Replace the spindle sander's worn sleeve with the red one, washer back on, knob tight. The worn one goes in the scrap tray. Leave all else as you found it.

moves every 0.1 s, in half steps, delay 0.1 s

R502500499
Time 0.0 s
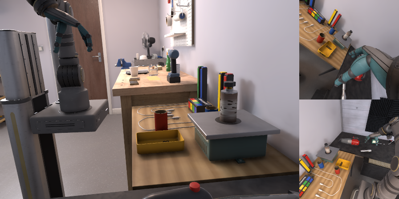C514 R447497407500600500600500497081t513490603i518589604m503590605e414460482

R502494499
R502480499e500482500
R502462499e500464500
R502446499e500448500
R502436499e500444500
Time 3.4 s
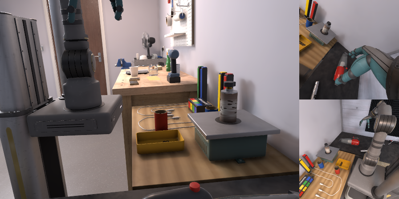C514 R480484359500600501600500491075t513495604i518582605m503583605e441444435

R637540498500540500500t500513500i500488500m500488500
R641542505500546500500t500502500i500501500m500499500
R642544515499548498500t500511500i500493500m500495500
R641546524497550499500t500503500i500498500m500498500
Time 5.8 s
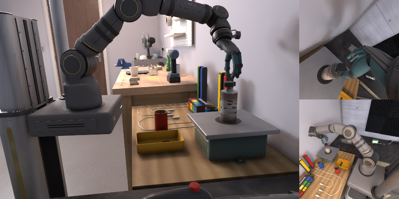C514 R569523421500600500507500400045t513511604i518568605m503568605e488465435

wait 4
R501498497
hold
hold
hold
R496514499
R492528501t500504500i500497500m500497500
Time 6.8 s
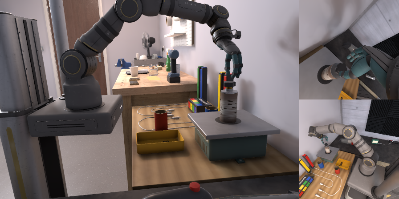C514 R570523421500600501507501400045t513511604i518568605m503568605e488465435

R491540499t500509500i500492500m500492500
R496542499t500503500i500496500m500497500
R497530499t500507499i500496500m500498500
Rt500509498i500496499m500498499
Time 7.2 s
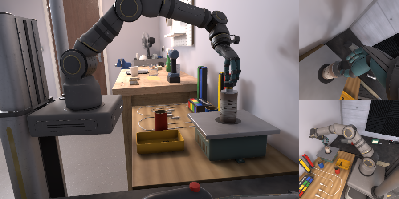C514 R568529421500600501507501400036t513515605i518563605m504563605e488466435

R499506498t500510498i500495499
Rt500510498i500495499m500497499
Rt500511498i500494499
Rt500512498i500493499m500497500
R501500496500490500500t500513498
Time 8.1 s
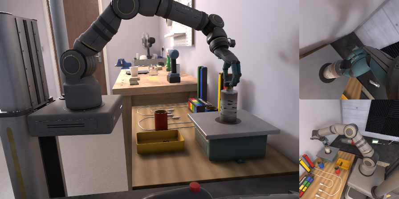C514 R569530422500600501532501405030t513517604i517560605m503561604e483461433

R499500496499368498500t501520495i500490498m500496499
R497500497499362498500
R497502497497360499500t500521494i500489498m501495499
R497504497497358499500e459512393
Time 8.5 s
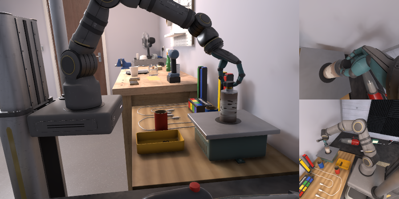C514 R568530422499600501588502452030t514518604i518561605m503561605e471454426

R499504496499358498500
R498500494501360497500
R500498494503360497500i499487497m500493498
R499498492503360497500
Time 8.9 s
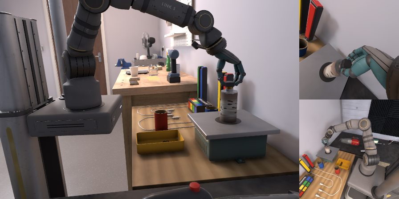C514 R568530422498600499596502528030t513519604i518561605m504562605e469465403

R499498492503358497500
R499500492503372497500t500510498i500493499m500497499
R500500494503398497500t499500500i501500500m501500500
R501502496t499499500i500501500m500501500
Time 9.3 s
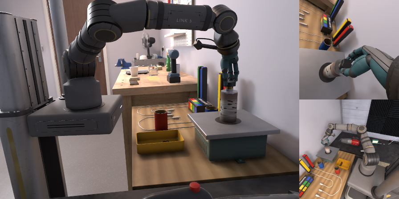C514 R567530421500600500554500584031t514519604i518563605m503563605e478484394

R499502498502488499500t499498500i500501500m500501500
R500502500500540500500t499498500i500501500m500502500e470478485
R500500500500588500500t499497500i500502500m500503500
R503498501500622500500t499494500i500505500m500506500
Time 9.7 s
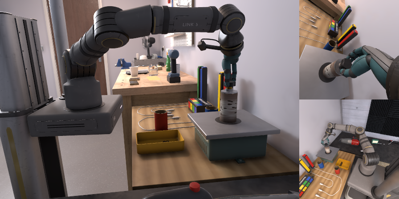C514 R568530421500600500562500579036t514516604i518565605m503565605e476483393

R501500502500640500500i499506500m500504500
R501504504500646500500i499503500m500502500
R501504502502648499500t500498500
R504496499501648497500i500499500e506408667
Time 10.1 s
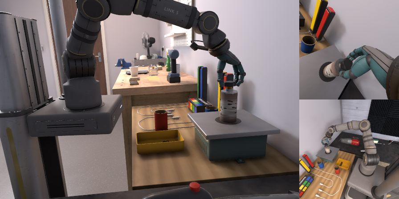C514 R568532422497600499599503511046t513511604i517570605m503569605e469460409

R505488496501648496500
R507484496500650494500
R507488496498650494500
R507492496497650497500
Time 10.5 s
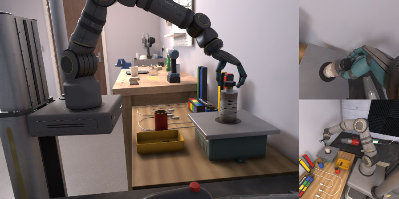C514 R568531421500600502568502427046t513511604i517569605m503569605e474455429

R506496498496650499500e593568544
R502500499496634501500t500506500i500495500m500495500
R499502503497606503500t500511500i500489500m500489500
Rt500501500i500496500m500497500
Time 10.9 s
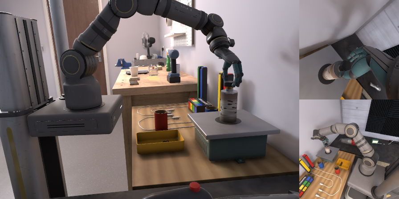C514 R569530421501600501509501400039t512513604i517564606m503564605e487465435

R498502501499512503500t501505500m500502500
R500502500500460500500t501512498i500498499m500502499
R500500500500410500500t502521496i500491498m500497499
R498500501500378500500
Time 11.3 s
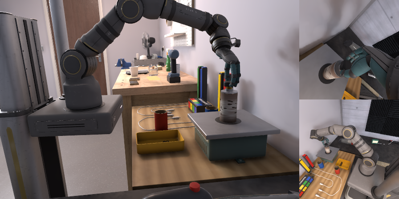C514 R569530421501600501518501402032t514517604i517560605m503563604e486464434

R495498498498360501500t501522494i500489497m500492499
R495500498498352501500i500489497e417450448
R495500498500350500500t499522494
R494502496500350500500t498521494
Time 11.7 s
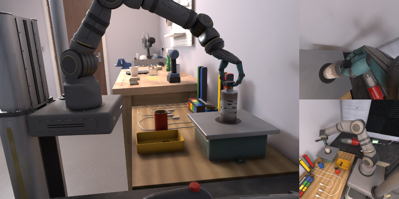C514 R568530422499600501583502444029t516519604i518560605m503561605e473455427

R494502496499350498500t497521494i499488497
R496502495499350498500t497520494e483580333
R497498492501350496500
R501496489503350497500
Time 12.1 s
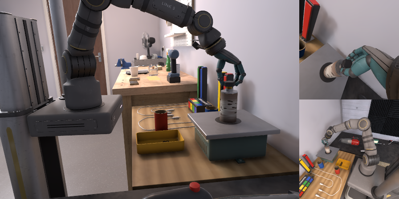C514 R568531423498600499597502524029t514520604i518560605m503562605e469463405

R500496487505350496500
R501498489505366496500t499510498i500493499m500496499
R501500491506394498500t499500500i500499500m500500499
Rt499499500i500501500m500501500
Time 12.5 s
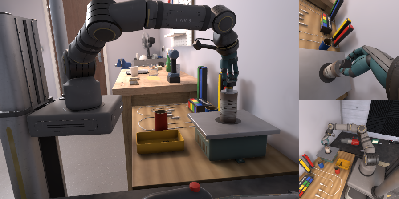C514 R567530422500600500554500584031t516519604i518562605m503563605e478484394

R501500496502486499500t498499500i500501500m500502500
R501500497500540500500t498498500i499501500m500502500
R502500499500588500500t498498500i499501500m500503500
R503498501500622500500t498493500i499505500m500505500e427394516
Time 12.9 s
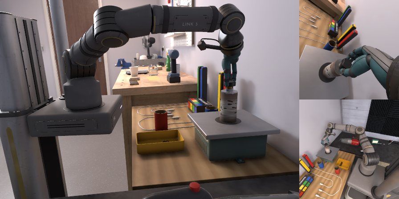C514 R568530421500600500562500579036t514516604i518564605m503565605e476482394

R501502502500640500500i500507500m500503500
R501504502500646500500
R501504502502648499500i500501500
R504496499501648497500
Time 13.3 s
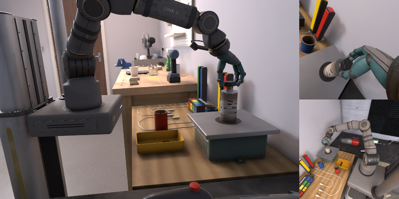C514 R568532422497600499599503511046t513510604i518570605m503568605e469460409

R505486496501648496500i500498500e519450643
R507482496500648494500e537488608
R507488496498650494500e558518575
R508492497497650497500e577542558
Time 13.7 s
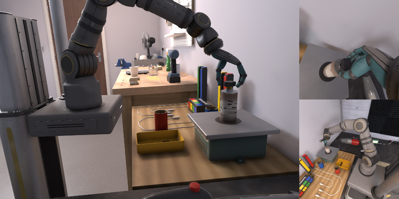C514 R568531421499600502575502434046t513510604i517569605m503568605e474455429

R506496498496650499500e593566549
R503500501496634501500t500506500i500494500m501495500
R499502503496606501500t500511500i500489500m501489500
R499502503499570503500t500503500i500499500m501500500
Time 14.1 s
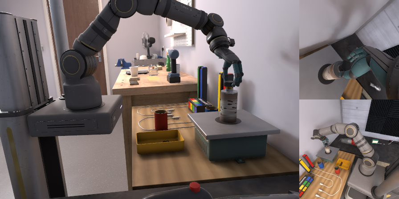C514 R569530421501600501509501400039t512512605i517563605m504563605e487465435

R498502501499538503500t502508499i500499500m500502500
Rt502515497i500495499m500501499
Rt503521496i500490498m500496499
Rt503519496
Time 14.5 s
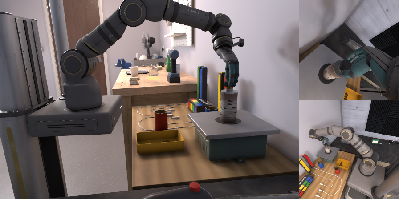C514 R569530421501600500493500400033t512516604i518560605m504563604e491469437

Rt503522494i500489497m500493499
R499500496500496500500t502521495
R499502496500482500500t502520495
R499502496500460500500t501519495i499491498m500496499
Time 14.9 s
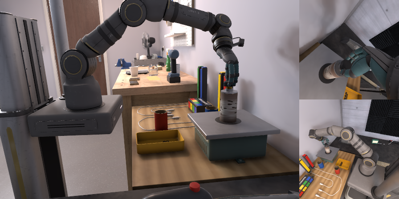C514 R569530421501600500495500400031t512516604i518559605m504560604e490468437

R499502498501424502500
R499502498501390502500t501518496
R497502499499364503500i500492498m500497499e414430458
R497502499498354501500
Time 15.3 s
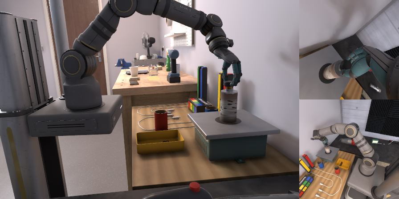C514 R569530421500600501544501410031t513516604i518559605m504560604e480459433

R496504499498350501500m500498500
R496504499500350500500t500518496
R496506499500352500500e457514388
R497506499499354498500
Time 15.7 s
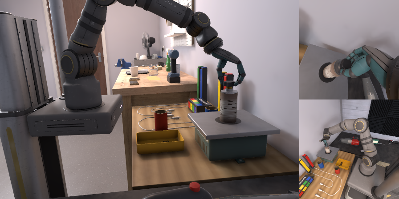C514 R568530422498600501596502472031t513518604i518561605m503561605e470454422

R499502498501354497500t499515497i499489498m500495499
R501500496503352497500
R500498494503350497500
R499498492503352497500t500512498i500491499m501496499
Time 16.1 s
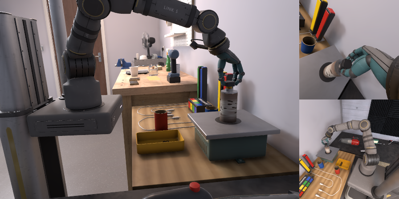C514 R568530422498600499587502550031t512518604i518561605m503562605e470471398

R498500494503374497500t500505499i500497499m500499499
R498502494504406499500t500500499i500500499m500501500
R499502496504458499500t500499500i500501500m500501500
R499502498502506499500t499498500i500501500m500502500e495506491
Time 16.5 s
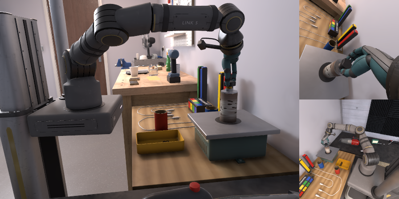C514 R568530421500600500545500589034t513517604i518564605m503563605e480485395

R500500500502562499500t499497500i500501500m500502500
R501498502500604500500t500494500i500504500m500505500
R501500504500632500500i500505500
R499502504500642500500
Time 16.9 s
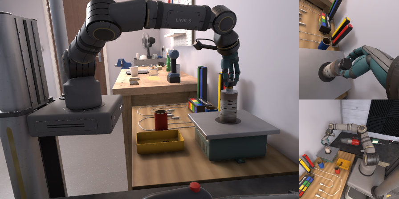C514 R568530421499600499580501560042t512512604i518568605m503568605e472475395

R501504502502646499500i500501500
R502500499501648497500t500499500
R503492497501648496500
R505484496500648494500e526468631
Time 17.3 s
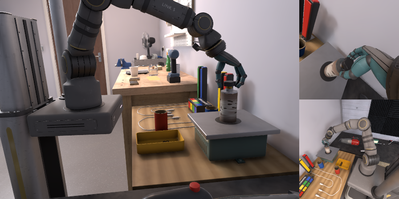C514 R567532422497600500598503482045t512511604i518569605m503569605e470455419

R507484496500650494500
R509490495499650496500
R508494497497650499500
R504498499496646501500t500502500i500498500m500498500
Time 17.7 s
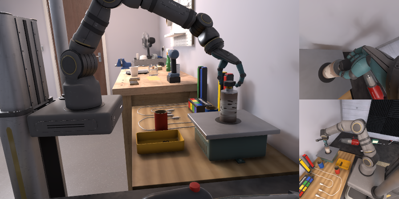C514 R568530421500600502553502415045t512511604i518569605m503569605e478457432

R501500502496624501500t500508500i500492500m500492500
R499502503496592501500i500491500m500491500
R499502503498540501500t501504500i500499500m500501500
R500502500499492503500t503509499i500499500m500503500
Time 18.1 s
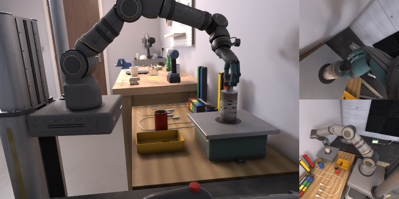C514 R569530421501600500499500400036t510514604i518562605m503562605e489467437

R500502500501438502500t503514497i499496499m500501499e459460480
R501502502501396502500t503515497i499494499
R498500501498368501500t502517497i500492499m501494499
R496500499498354501500
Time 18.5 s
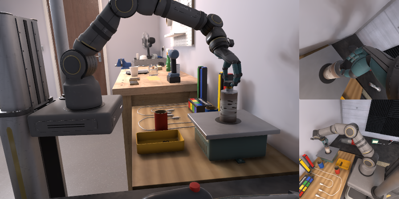C514 R569530422500600501542501409031t515517604i517559605m503562604e481459434

R493500498498350501500t498515497i500493499
R493504498500350500500t497515497e439480421
R494504496500352500500t496514497
R496504495499354498500m500496499
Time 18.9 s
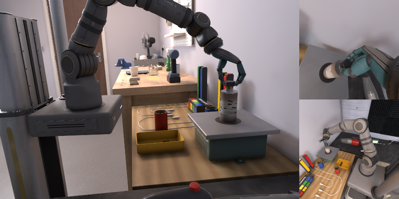C514 R568530422498600501595502470029t515520604i518561605m504562605e470454423

R498502494499354498500t496512497i500491498
R499498492501352497500
R501498489503350497500
R501498489505352496500t498510497i499493498
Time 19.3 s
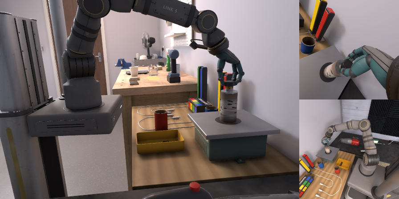C514 R567530422498600498587502549029t514519604i518560605m504563604e470469399

R501500489505374496500t499505499i500497500m500498500e572624465
R501500491504404499500t500501500i500501500m500501500e567590498
R502500493504452499500t499499500i500501500
R501500496502500499500t499498500i500501500m500502500
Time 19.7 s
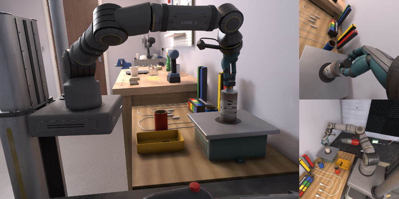C514 R567530421500600500546500589032t515518604i519563605m504564605e480485395

R501500497502556499500t499498500i500501500m500502500
R500500500500600500500t499495500i500504500m500505500
R501500502500630500500t499494500i499505500m500505500
R501502504500642500500i499505500m500502500
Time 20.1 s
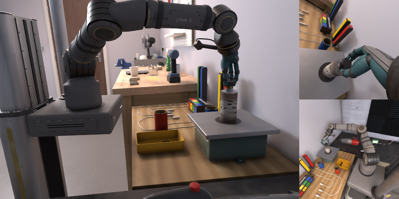C514 R568530421499600499579501562041t514514604i518567605m504568605e472475395

R501504504502646499500t499497500i499502500
R503502501501648497500t499498500
R503494497501648497500e509426662
R505484496501650496500
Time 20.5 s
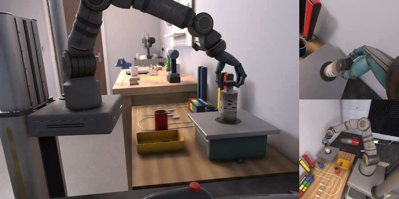C514 R567532422497600500599503485045t513511604i518569605m504568605e470455419

R507484496500650494500
R508488497496650495500
R508494497495650498500
R504498499496648499500t500502500i500498500m500499500
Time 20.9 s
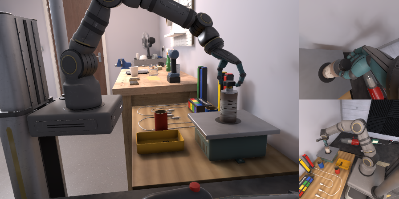C514 R568530421500600502555502416045t513510604i517569605m504568605e478457433

R503500501496626501500t500508500i500493500m500493500e587578532
R499502503499596503500i500488500m500489500
R499502503499560503500t501504500i500499500m500501500
Rt501508499i500500499m500503500
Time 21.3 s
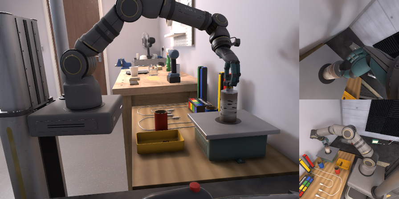C514 R569530421501600501497501400034t512514604i517560605m504561605e490467437

Rt502513498i500498499m500502500
Rt502514497i500494499m500498499
Rt502516497i500491499m500494499
Rt502516497
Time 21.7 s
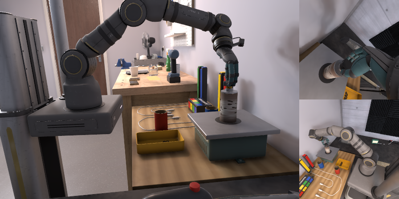C514 R569530421500600500492500400032t512518604i518561605m504562604e491469437

R501500496500492500500i500491499m500495500
R499500496500476500500i499492498
R499500496500450500500
R499500496500412500500t502517496m500497499
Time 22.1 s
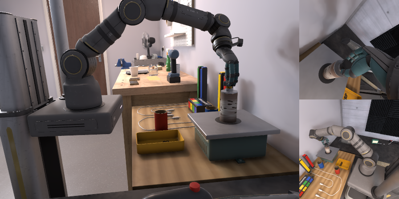C514 R569530421501600500503500400031t513517604i517560605m504561605e489466437

R499500498500380500500
R497500499500360500500
R497500499498354501500t499517496
R496502499498354501500e431466439
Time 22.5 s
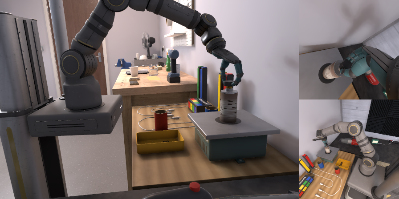C514 R568530422500600501566501425030t514517604i517560605m504560605e476455432

R496502499498354501500
R495504498500356500500
R497504497499356498500
R499500496501354497500t497514497i500489498
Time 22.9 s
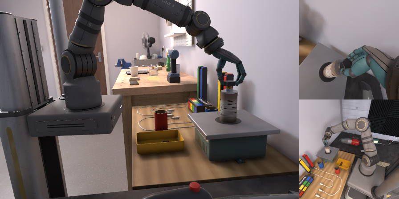C514 R568530422498600500600502496030t514520604i517562605m503562605e469456416

R500498494502352495500e515632340
R499496492505350496500
R499498492505356496500t500510498i500493499m500496499
R499500492503380497500t500503500i500498500m500499500
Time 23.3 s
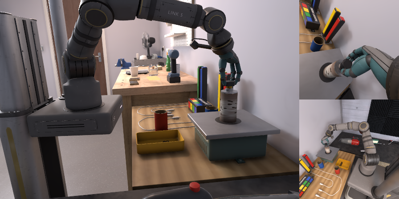C514 R567530422499600499572501570031t512519604i518562605m503563605e474477395

R500500494503416497500t500500499i500501500m500501500
R499500496502468499500t499499500i499501500m500502500
R499500498502518499500t499498500i499501500m500502500
R500500500500570500500t499497500i500501500m500502500
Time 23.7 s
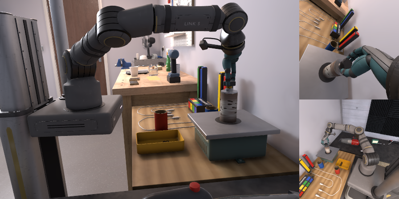C514 R567530421500600500548500588035t513517604i517565605m503565605e479484395

R501498502500610500500t500494500i500504500m500504500e428408506
R501500502500634500500t500494500i500505500m500504500
R501504504500644500500m500502500
R501504502502644499500i500501500
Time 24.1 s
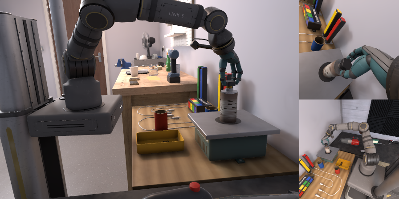C514 R567530421498600499592502539045t512512604i517569605m503569605e469467401

R502500499501644497500i500499500
R503490497501644496500t500499500
R508484497501646496500
R508484497499648496500e548506589
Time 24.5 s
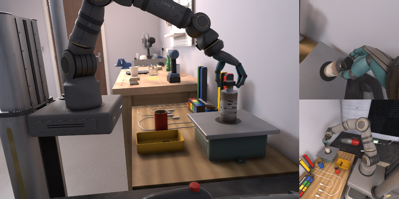C514 R567531422498600502592503461045t512511604i517569605m503569605e471454426

R508490497497650497500e568532561
R505496496495652498500
R503498497496646499500t500503500i500497500m500497500
R502500499496620501500t500509500i500492500m500492500
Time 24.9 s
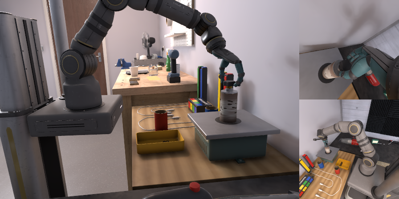C514 R569530420501600502532502405045t512511604i517568605m503568605e482460435

R499500503497586503500t500506500i500494500m500494500
R499502503499534503500t501505500i500499500m500501500
R498502501498486501500t502509499i500498500m500502500
R500502500500434500500t502515497i500494498m500500499
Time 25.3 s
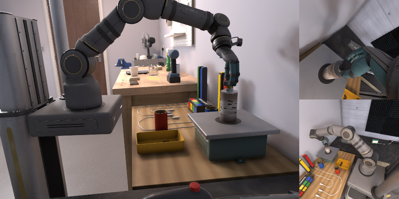C514 R569530421501600501505501400035t512515604i517562605m503565605e489466437

R500500500500392500500m500498499
R497500499498366501500t501517497i500492498m500494499
R495498498498354501500t500516497e414442453
R493500498498354501500
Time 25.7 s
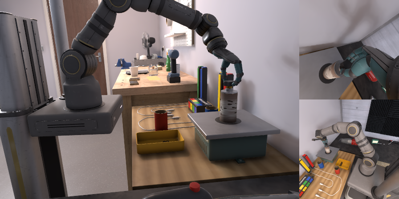C514 R569530422500600501562501421030t515518604i518560604m503561604e477456433

R495502498500354500500t498515497
R495504498500356500500i500492499
R496504495499356498500t496513496e474542357
R498502494501356497500t496512497m501495499
